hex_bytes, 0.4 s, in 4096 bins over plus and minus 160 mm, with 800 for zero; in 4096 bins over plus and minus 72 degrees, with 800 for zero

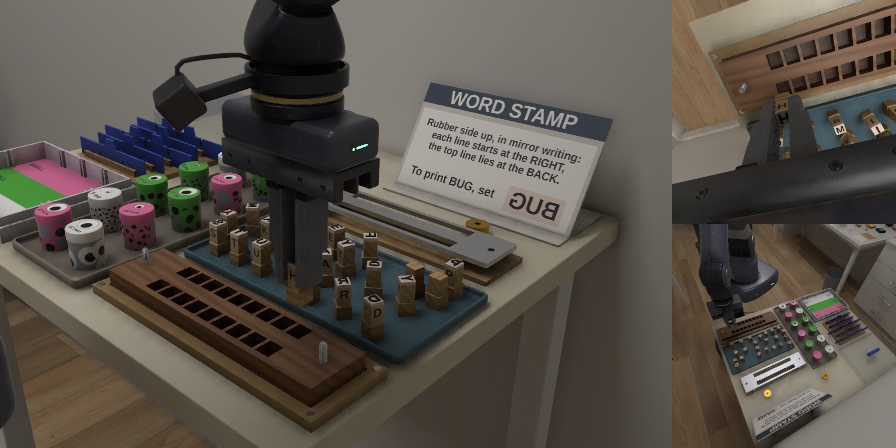R -26 250 473, -1 100 0, -74 0 67, 11. Base. Camera 333, 0 41 91, 100 -1 0

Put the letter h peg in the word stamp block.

804803920800800800EBE800800800
